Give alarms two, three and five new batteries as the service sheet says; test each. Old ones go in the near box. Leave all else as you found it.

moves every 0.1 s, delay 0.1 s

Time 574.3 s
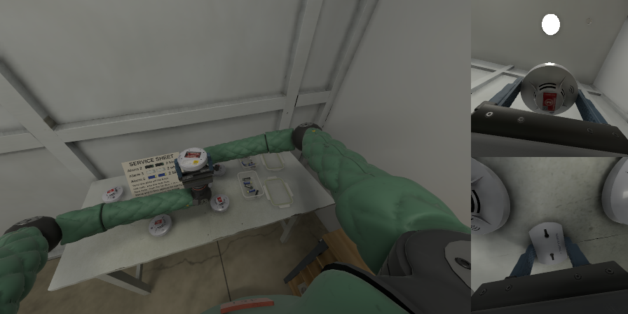C543 R453689391500600500530500405057e572591376 L462592348500400500596500529099e353620291 E483542

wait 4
R501498500
hold
hold
hold
R500498499500500500515
hold
hold
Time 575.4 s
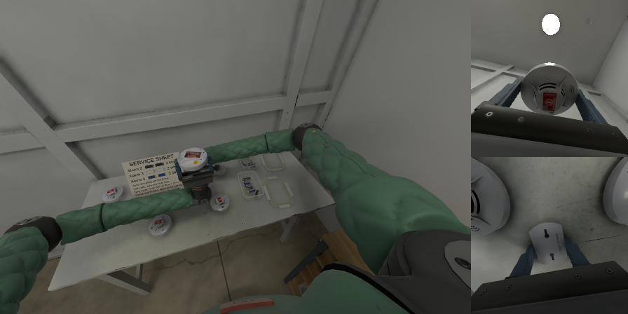C543 R454689392500600500530500405057e572592376 L462592348500400500596500529099e353620291 E483542

hold
R500497499
R500492499
R501483499
R501473499e500489503
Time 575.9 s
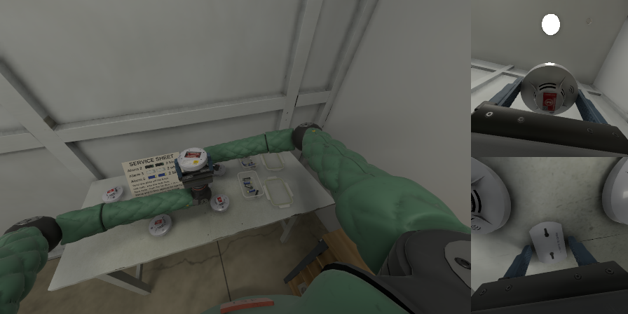C543 R453688392500600500530500405072e572591376 L462592348500400500596500529099e353620291 E483542

R501461498500501500500e502483504
R500447498500502500500e503477505
R500437498500503500500e505473505
R500433498500503500500e503472505
R501433497499504500500e501470505
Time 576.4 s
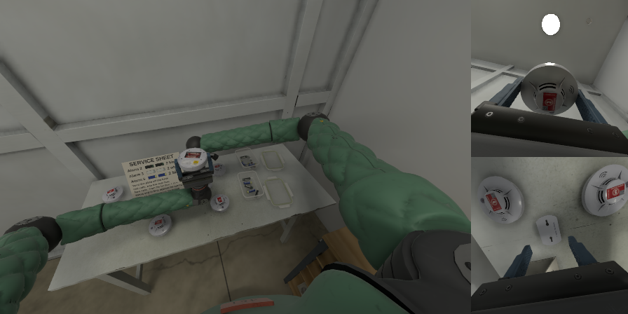C543 R454665391500600501527501404072e576579378 L462592348500400500596500529099e353620291 E483542

R501435497499505500500
R501435496500505500500
R501436495500504500500
R501437494500504499500e499472502
R501439493499504499500e497471502 Le503501501
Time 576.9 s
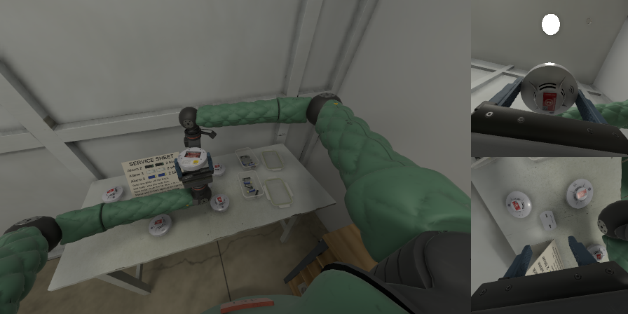C543 R454630390499600500519501402072e580563379 L462592348500400500596500529099e353620291 E483542

R501439492499505500500e497472501 Le502501501
R502443492500505500500e499476500
R502442490500504500500e496477500
R502444488500504500500e498475499
R503448486500505500500
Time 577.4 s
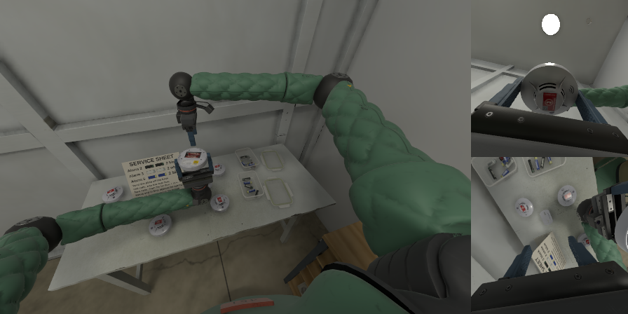C543 R455599386500600500511500401072e581547379 L462593348500400500596500529099e353621291 E483542

R503452483500505500500
R504455478500504500500
R506465471499504499500
R508476462499504500500e501488498
R510492450500504500500e503492498
